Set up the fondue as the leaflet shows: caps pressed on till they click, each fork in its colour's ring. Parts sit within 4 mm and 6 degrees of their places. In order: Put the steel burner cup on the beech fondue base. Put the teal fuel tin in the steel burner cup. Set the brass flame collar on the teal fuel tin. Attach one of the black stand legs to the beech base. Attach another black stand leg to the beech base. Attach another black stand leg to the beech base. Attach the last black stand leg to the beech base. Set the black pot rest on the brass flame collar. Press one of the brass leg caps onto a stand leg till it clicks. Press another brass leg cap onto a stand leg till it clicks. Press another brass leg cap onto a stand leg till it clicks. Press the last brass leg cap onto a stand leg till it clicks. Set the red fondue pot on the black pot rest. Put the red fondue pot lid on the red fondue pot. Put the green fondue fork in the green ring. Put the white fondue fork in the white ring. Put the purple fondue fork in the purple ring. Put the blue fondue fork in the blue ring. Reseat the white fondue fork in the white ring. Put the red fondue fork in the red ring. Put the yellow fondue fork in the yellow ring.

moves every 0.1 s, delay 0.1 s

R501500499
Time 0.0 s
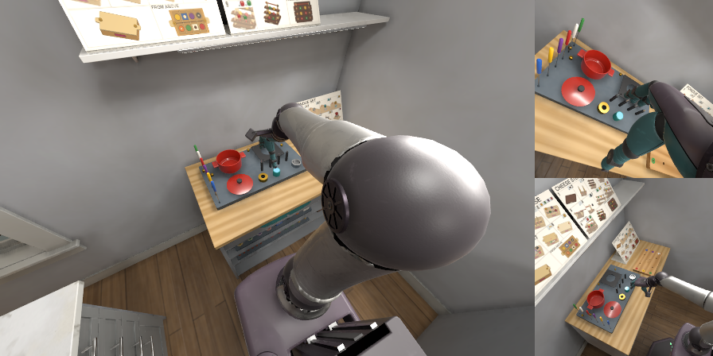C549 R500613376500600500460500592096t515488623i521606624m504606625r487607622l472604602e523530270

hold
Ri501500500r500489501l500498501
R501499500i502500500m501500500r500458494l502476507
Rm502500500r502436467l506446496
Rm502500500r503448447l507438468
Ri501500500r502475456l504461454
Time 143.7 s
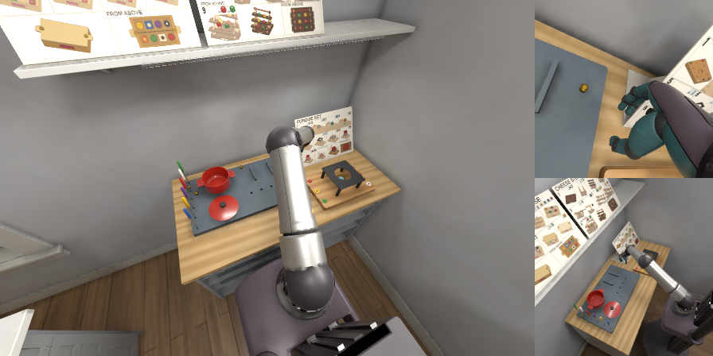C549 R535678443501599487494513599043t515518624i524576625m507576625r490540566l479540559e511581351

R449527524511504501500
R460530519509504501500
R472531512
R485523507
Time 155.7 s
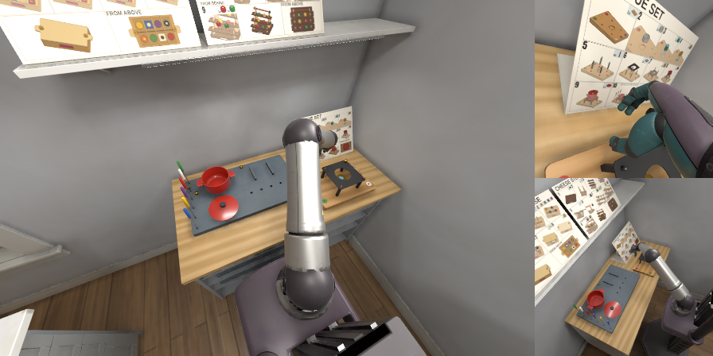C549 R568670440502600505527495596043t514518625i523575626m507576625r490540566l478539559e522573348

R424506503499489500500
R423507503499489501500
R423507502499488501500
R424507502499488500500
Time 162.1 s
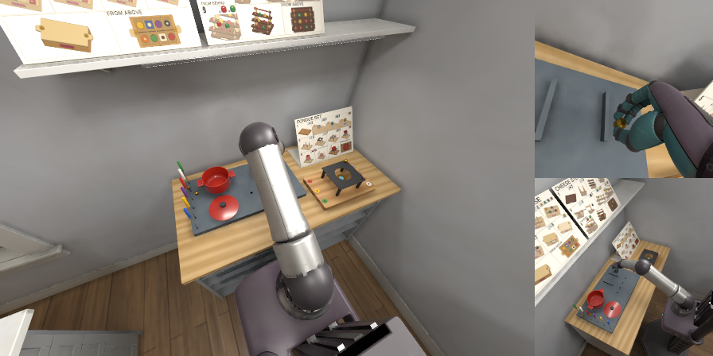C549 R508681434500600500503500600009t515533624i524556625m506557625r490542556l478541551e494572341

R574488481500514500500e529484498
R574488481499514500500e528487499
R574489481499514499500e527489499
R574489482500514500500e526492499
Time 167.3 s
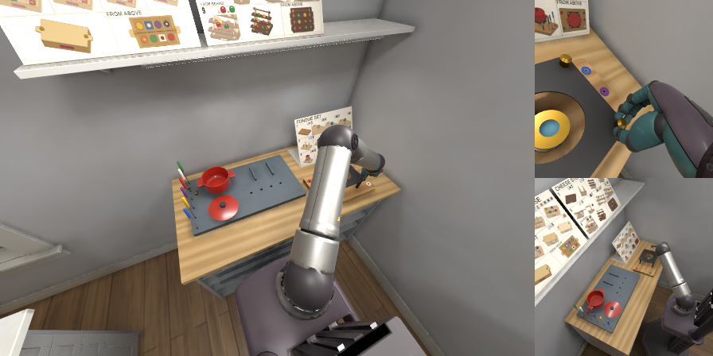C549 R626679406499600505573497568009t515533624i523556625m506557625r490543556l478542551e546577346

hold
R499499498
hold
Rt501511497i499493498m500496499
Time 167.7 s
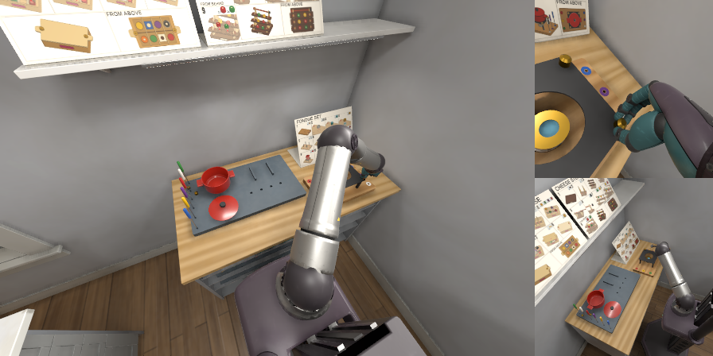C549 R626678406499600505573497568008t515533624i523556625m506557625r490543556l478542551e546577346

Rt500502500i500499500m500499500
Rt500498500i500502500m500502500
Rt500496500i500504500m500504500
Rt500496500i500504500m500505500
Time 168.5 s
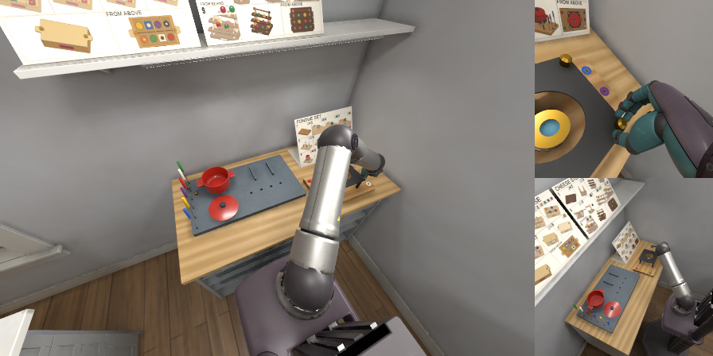C549 R626679406499600505573497568019t514528624i524561625m506563625r490543556l478542551e546577346

R499492498r500499503l501497504
R499487498r500499506l501498505
R498483497t501500500i500501500r500500504l500500503
R499483497r500500504l500500503
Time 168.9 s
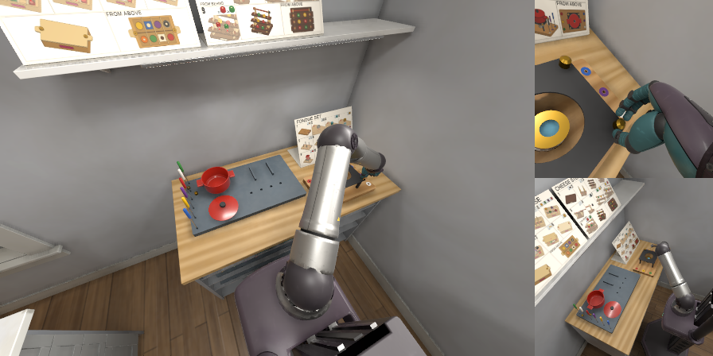C549 R626677406499600505573497568020t514529624i524564625m506565626r490541560l478539555e545576346

R499487497r500500502
Rr500500502
Rr500500502l501500501
Rr500499501l501500501
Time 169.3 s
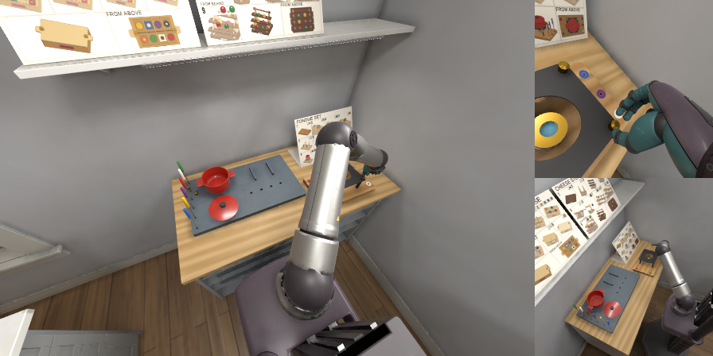C549 R625673405499600505573497568021t515529624i524565625m506565626r490541564l478539558e544574345

Rr500499501
hold
R495496501500501500500t500490500i500510500m500510500
R484491504501502500500t500487500i500512500m500513500
R469486509501503500500m500511500
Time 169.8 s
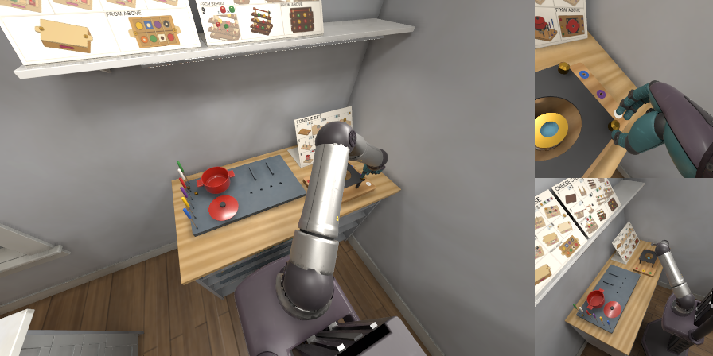C549 R625672406499600505573497568030t515525624i524570625m506570626r490540566l479539559e543573345

R452485512502505500500i500505500
R438487514502505500500
R430491514503505500500
R426494512504503499500e438492496
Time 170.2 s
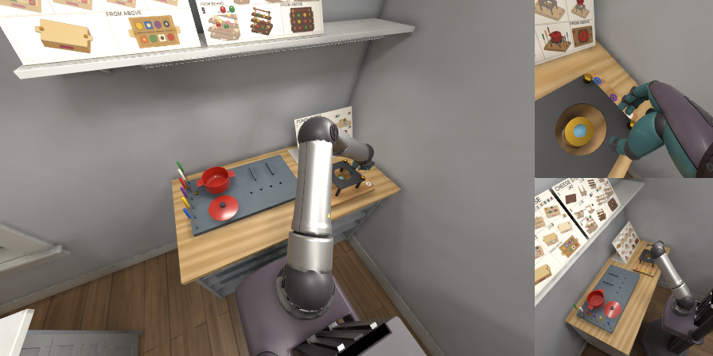C549 R610668410500600507577496564046t515517624i524577625m506577626r490540566l479539559e531570346

R425496508505501499500
R424498505506499499500
R424498502507498499500
R425501498507496499500
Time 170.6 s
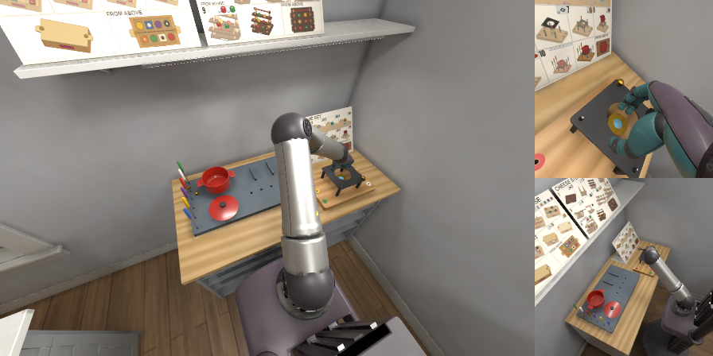C549 R586667413501599513577491563046t515516624i524577625m506577626r490540566l479539559e514566343

R427501495507494499500
R428501493507492498500
R428500492508490498500
R426499491510488498500
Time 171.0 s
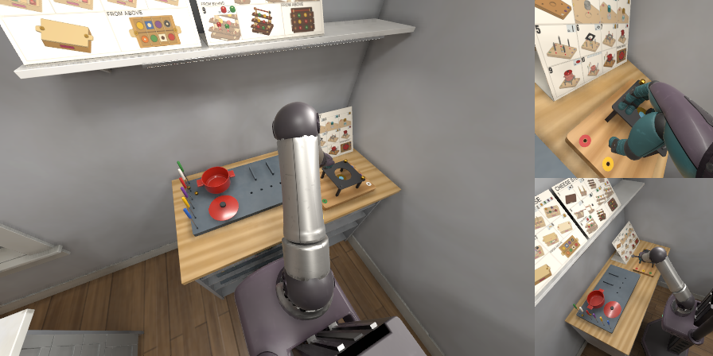C549 R563668413502598520573485566046t515516624i524577625m506578626r490540566l479539559e515555334

R424500490512485498500
R423500488513483498500
R424501486513481498500
R425502484514480498500
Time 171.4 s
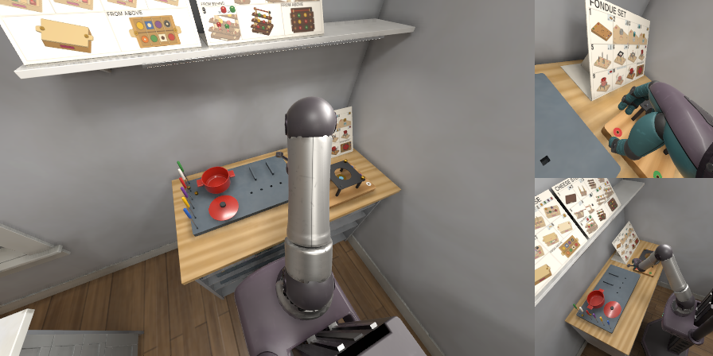C549 R539668410501595532561474575046t515516624i524577625m506578626r490540566l479539559e520550329

R428503484514479497500
R431504483514478497500
R435504484514477497500
R439504484513477498500
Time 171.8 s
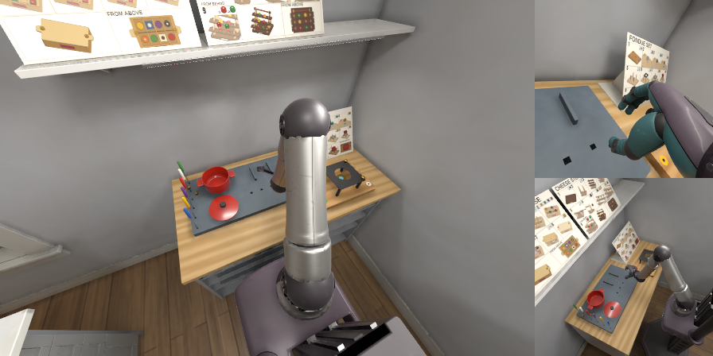C549 R516669406495589546542460582046t515516624i524577625m506578626r490540566l479539559e518551330

R443504485513477498500
R446504486513477498500
R448505486513477498500
R450505487513477499500
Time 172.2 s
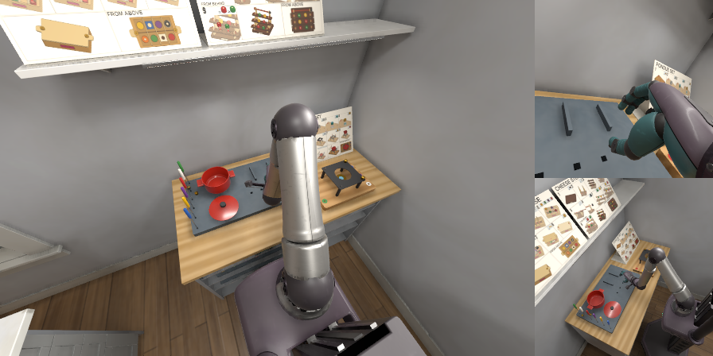C549 R497670402485582556519447583046t515516624i524577625m506578626r490540566l479539559e514557335

R453505488513477499500
R455505489513477499500
R456505490513477498500
R457506491513477499500
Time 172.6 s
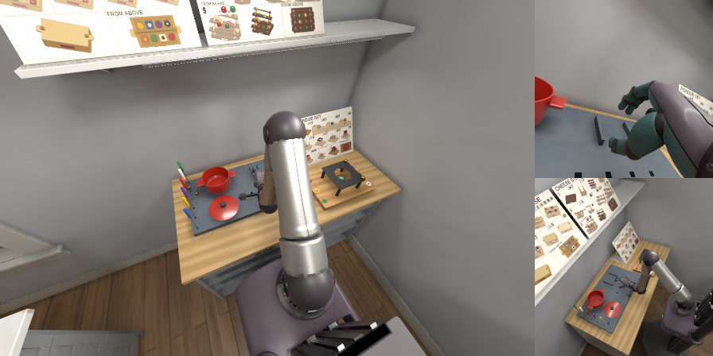C549 R482671398472574561498436577046t515516624i524577625m506578626r490540566l479539559e509564341

R459507492513477499500
R460507492513477499500
R462508493513477499500
R462509494512477499500
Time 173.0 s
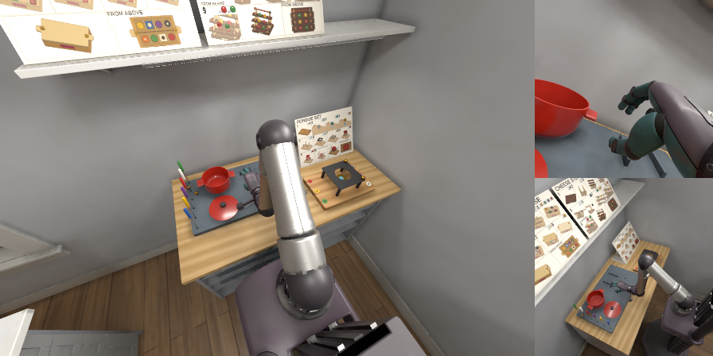C549 R469673396459567562481427566046t515516624i524577625m506578626r490540566l479539559e505572345

R464510495512477500500
R465512496512477500500
R468516496511478500500
R472519497510481500500
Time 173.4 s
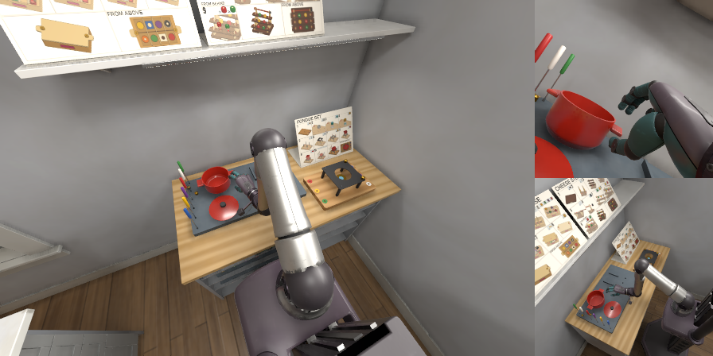C549 R455676395443558558464419546046t515516624i524577625m506578626r490540566l479539559e500581349

R482515498
R491509498504493500500
hold
R500500499
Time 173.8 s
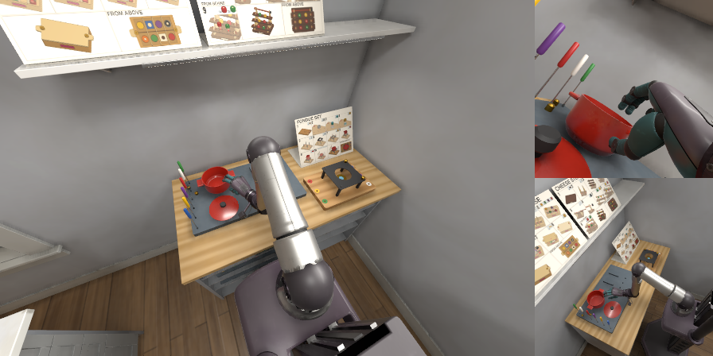C549 R449681394435554553458416535046t515516624i524577625m506578626r490540566l479539559e496589351

hold
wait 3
R502499500
hold
R502500500
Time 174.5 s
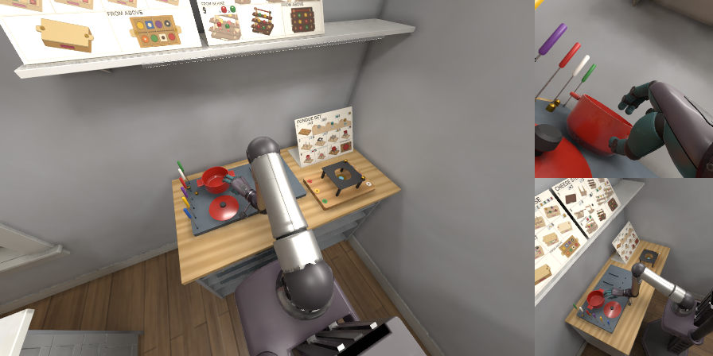C549 R449681394435554553458416534046t515516624i524577625m506578626r490540566l479539559e496590351

hold
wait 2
R500500500t500501500i500499500m500498500
R495504503t500505500i500495500m500494500
R489508506
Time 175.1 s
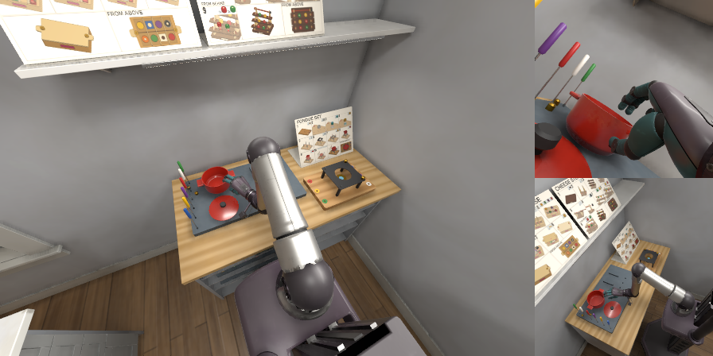C549 R449681394435554553458416534045t515517624i524577625m506577626r490540566l479539559e496590351

R486511509t500505500i500495500m500494500
R486511509t500504500i500495500m500494500
R490508506i500495500m500494500
Rt500503500i500495500m500494500
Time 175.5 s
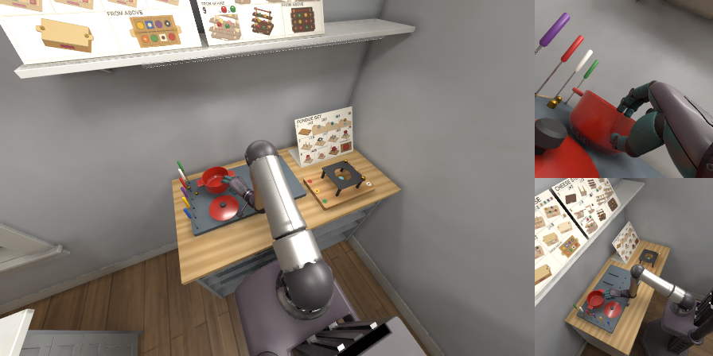C549 R444685397435554553458416534032t515522624i524570625m506569626r490540566l479539559e495593352

Rt500504500i500495500m500494500
Ri500495500m500494500
Rt500504500i500495500m500494500
Rt500504500i500495500m500494500
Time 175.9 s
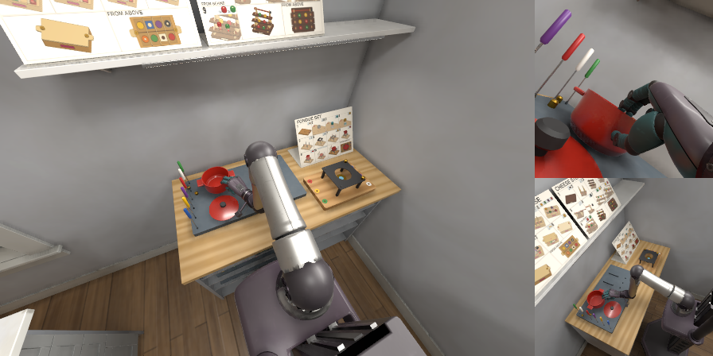C549 R443685398435554553458416534021t515526624i524564625m506561626r490540566l479539559e494594352

Rt500504500i500499500m500494500
Rt499504500m500494499
Rt499504500i500501499m500499499
Rt500501500i500498500m500498499
Rt501510497i499493498m499493497r500500499l500500499
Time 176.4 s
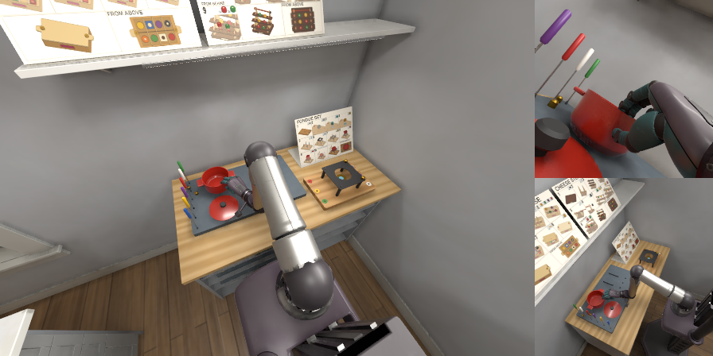C549 R443685398435554553458416534014t515531625i524563626m507557626r490540566l479539559e494594352

R501499500t502520493i498487496m499487494r500500497l500500497
Rt503526489i498484494m499484491
R501499500500501501500i498486495m499485492r500500497
Rt503525490r500500497l501501498
Ri498491497m496486492l501501498
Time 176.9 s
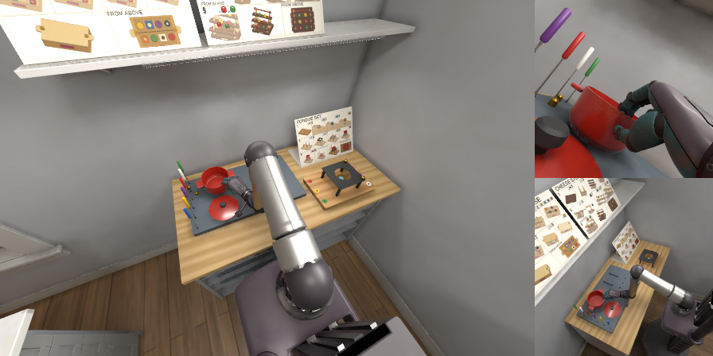C549 R444686398435555553458416535006t515535623i524557624m509554625r490540563l479539556e494594352

R500498499501500501500i498490497r500500497l501501498
Rr500500497l500500498
Rm496486492r500498498l500500498
R501499500
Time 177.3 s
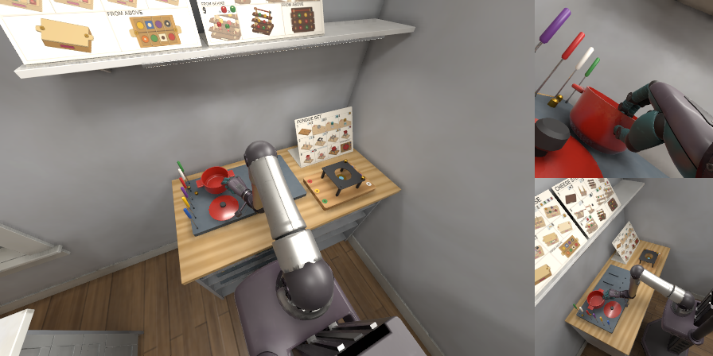C549 R443685398436555553458416535005t515535623i524558625m509553625r490540559l479540554e494594352

hold
hold
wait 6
R501491499
R504482499
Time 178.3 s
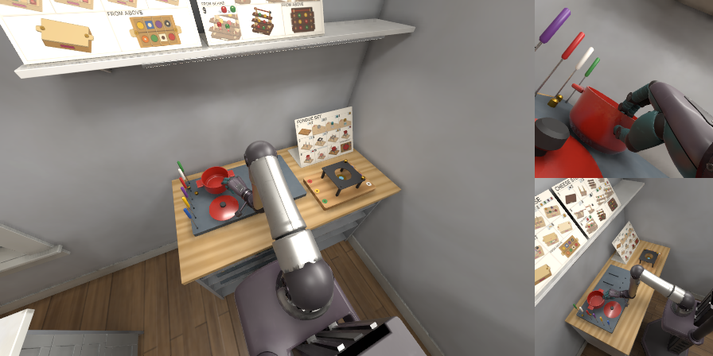C549 R444685398435555553458416535005t515535623i524558625m509553625r490538559l479540553e494594352

R515475497
R529471495501500501500
R547473491500501501500
R559477490
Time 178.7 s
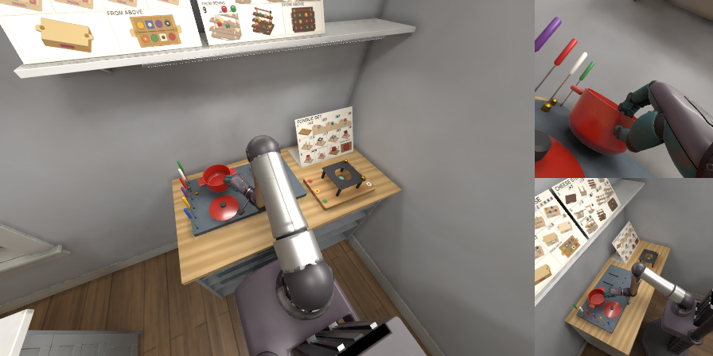C549 R449679397436556553457417536006t515535623i524558625m509553626r490538559l479540553e496588350

R568483489500501501500
R571488489500501501500
R572491488500501501500
R572493488500501501500
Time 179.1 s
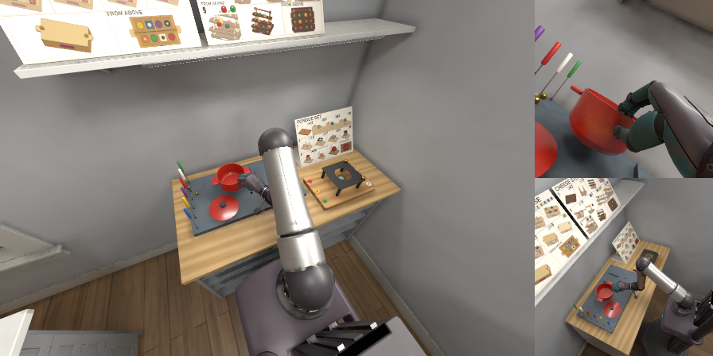C549 R466675394437557553457418537006t515535623i524557625m509553626r490538559l479540553e505582350

R572495488500501501500
R572496488500501501500e543505506
R572498488499501501500e559503503
R572500488e574502498
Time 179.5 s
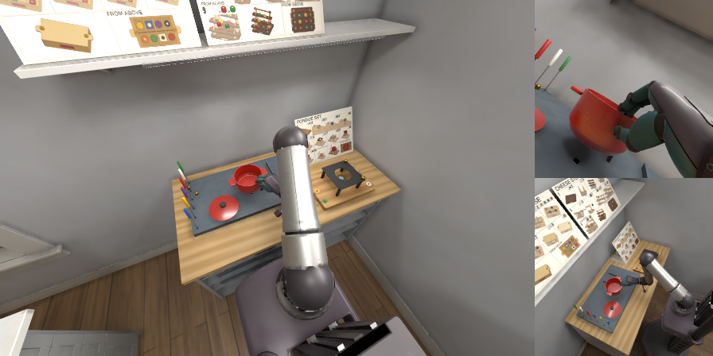C549 R492673390438558553457419539006t515535623i524557625m509553626r490538559l479540553e516581352

R570504488e578503494
R565508489500500500500e574508491
R551514491e557515494
R536518493e540521498
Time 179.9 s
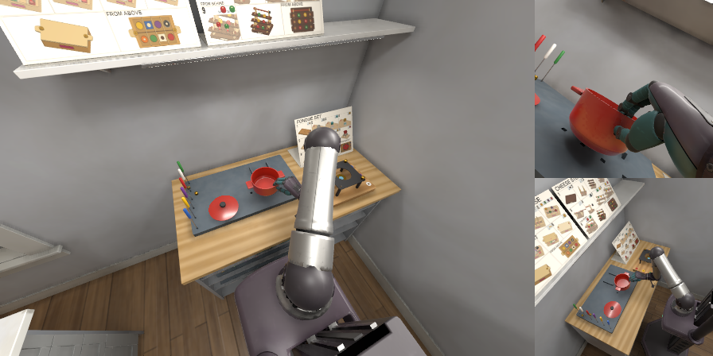C549 R513675387439559553456420540006t515535623i524557625m509553626r490538559l479540553e538581351

R520515495
hold
hold
hold
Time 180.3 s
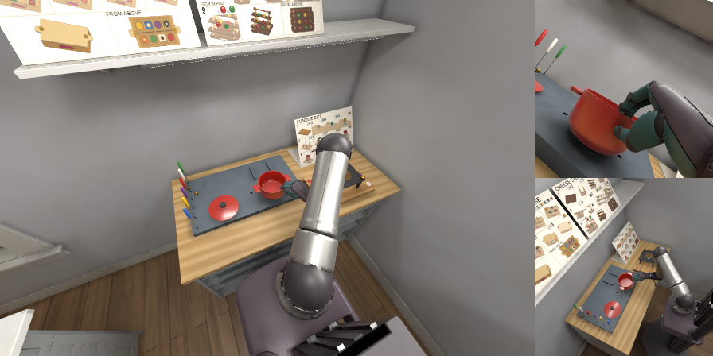C549 R520680386439560552456420541006t515535623i524557625m509553626r490538559l479540553e547586350

hold
R500498498502501502500
hold
R501499498502500503500
R501501499502500504500e509507500
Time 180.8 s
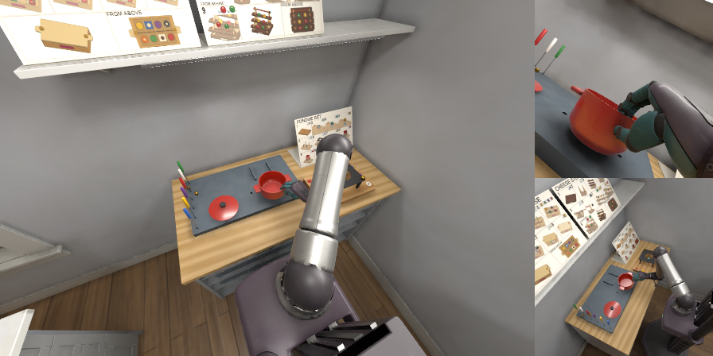C549 R520680386440560553456420541006t515535623i524557625m509553626r490538559l479540553e548587350

R502503499e514508498
R502504499501500504500e517509497
R502504498501500504500e516509497
R501505498502500504500e513509499
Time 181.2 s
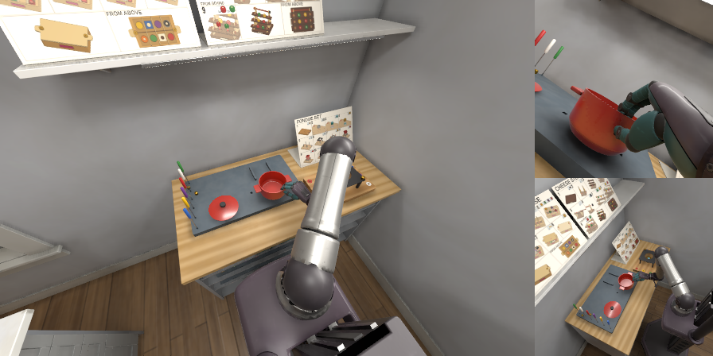C549 R521682386438558553458418540006t515535623i524558625m509553626r490538559l479540553e551588350

R501505498
R501505498
R500505499
R500505499501500502500
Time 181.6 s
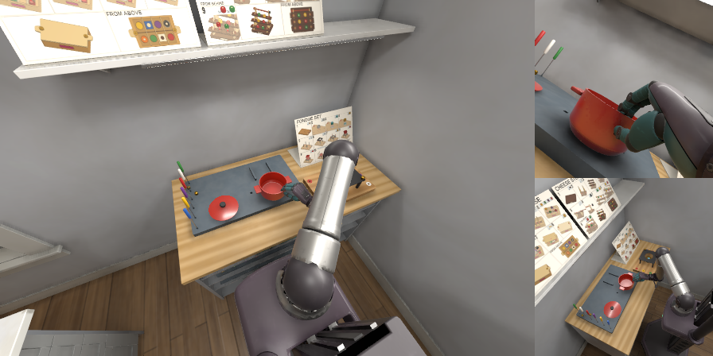C549 R521684386437556553460417540006t515535623i524557625m509553626r490538559l479540553e554591350

R500504499
hold
hold
hold
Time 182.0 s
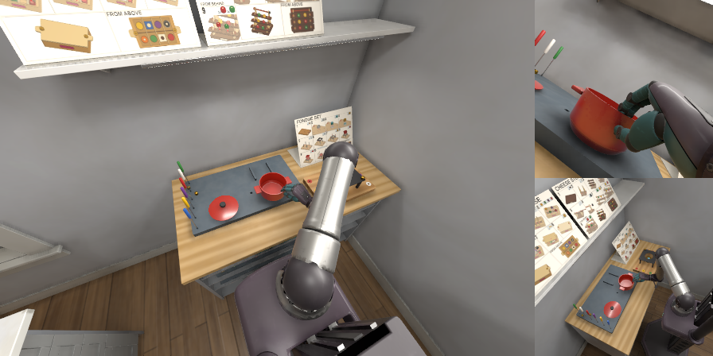C549 R521685386436556553461417540005t515535623i524557625m509553626r490538559l479540553e554593350

R499501499500500500500t503518493i498492497m497490494
Rt501506498i499497499m499496498
Rt500499500i500501500m500501500
Rt500496500i500503500m501503500
Rt500494500i500504499m500504499
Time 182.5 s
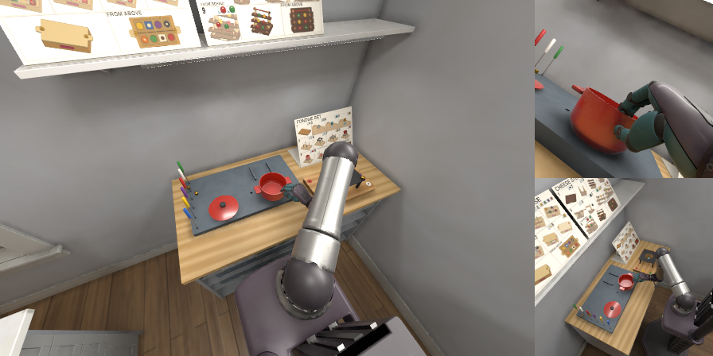C549 R521686386437556553460417540007t515535623i524559625m509555626r490538559l479540553e554593351

Rt500483501i500514499m501518498r500501503l500500503
Rt500483501i500515500m498521498r500500503
Rt500492501i500511500m498516499r500502506l500499503
Ri500501501m497503501r500501504l500500502
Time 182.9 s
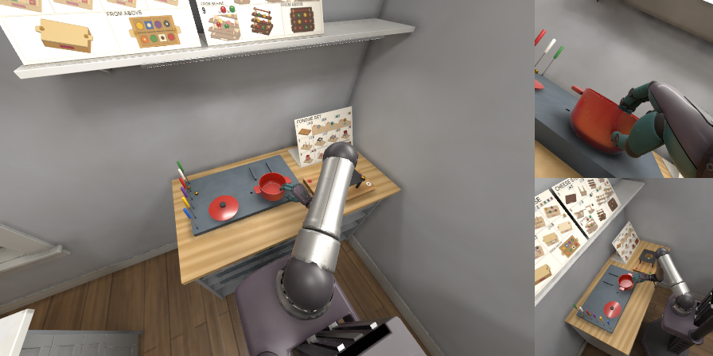C549 R521686386436556553461417540027t515525623i524569625m510566625r490539560l479540554e554594350

Ri500497501m498497501l500500502
Rt500502500r500500502l500500502
hold
R500497499m500499500r500501501l500500502
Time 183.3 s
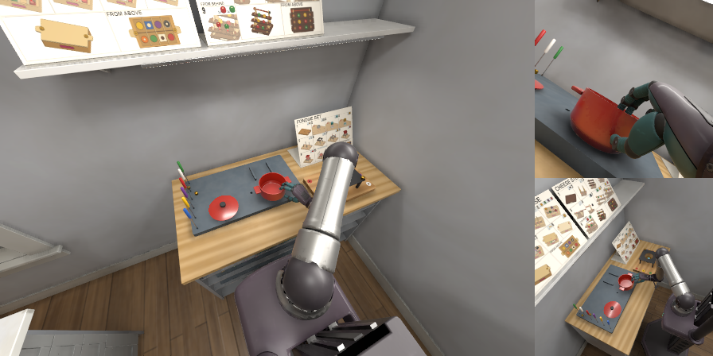C549 R521686386436556553461417540038t515520624i524574626m507574625r490540565l478540557e555594350

R500488499
R500476499
R499464499
R499460499l501499500
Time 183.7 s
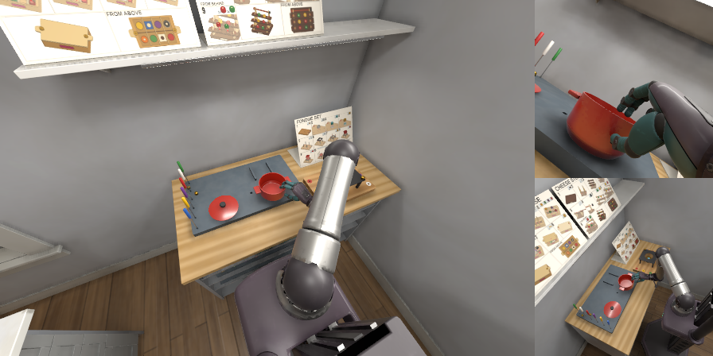C549 R521682386437556553461417540036t515521624i524573626m506572625r490541566l478540559e554591350

R499469498
R499482498
R500492499500500500500
R500497499
